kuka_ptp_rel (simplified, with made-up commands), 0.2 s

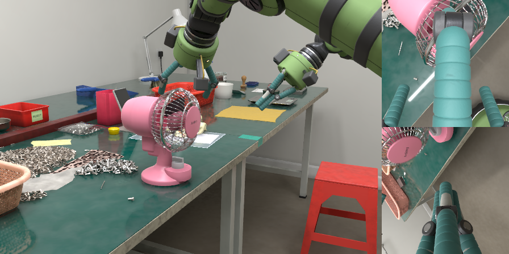R joints 12 83 3 122 -85 59 -126, 482 -297 201, 60 42 -68, -15 -77 -61, 2. L joints 123 -2 -120 66 -61 40 -140, 617 -141 258, 50 -44 -75, -44 -87 22, 102. Torso joints 596. Camera 176 671 393, 44 -86 -24, -89 -46 1

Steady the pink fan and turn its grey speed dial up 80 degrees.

R: PTP_REL {A1 -3.55, A2 -5.17, A3 -0.96, A4 -0.12, A5 -6.26, A6 -6.32, A7 2.52}
R: GRIP(0.5)
L: PTP_REL {A1 -4.60, A2 -3.78, A3 -0.15, A4 -7.05, A5 -0.42, A6 0.18, A7 -1.92}
